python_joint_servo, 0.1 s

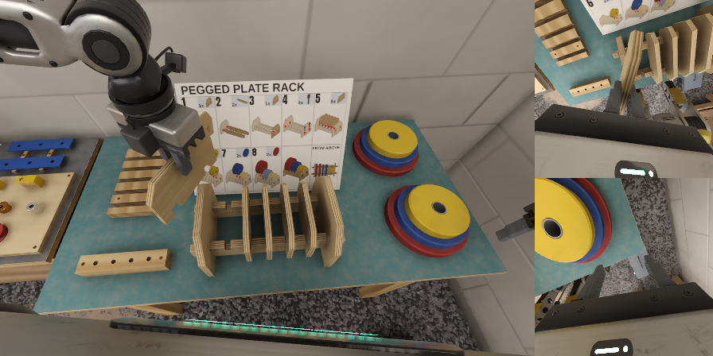R joints 42 92 -71 99 86 -61 12, 312 -505 132, 0 -1 -100, -6 -100 1, 69. L joints 108 49 -111 128 95 -78 54, 339 169 276, 0 0 -100, -37 -93 0, 12. Torso joints 472. Base. Head 4 56. Camera 111 5 593, 56 4 -83, 7 -100 0
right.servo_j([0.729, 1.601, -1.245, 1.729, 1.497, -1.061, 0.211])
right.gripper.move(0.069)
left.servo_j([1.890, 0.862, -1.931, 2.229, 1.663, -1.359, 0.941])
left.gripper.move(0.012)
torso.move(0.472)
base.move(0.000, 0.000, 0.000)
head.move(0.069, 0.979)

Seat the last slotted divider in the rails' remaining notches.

right.servo_j([0.730, 1.602, -1.244, 1.731, 1.497, -1.062, 0.212])
left.servo_j([1.857, 0.743, -1.915, 2.265, 1.648, -1.328, 1.254])
left.gripper.move(0.000)
head.move(0.069, 0.977)
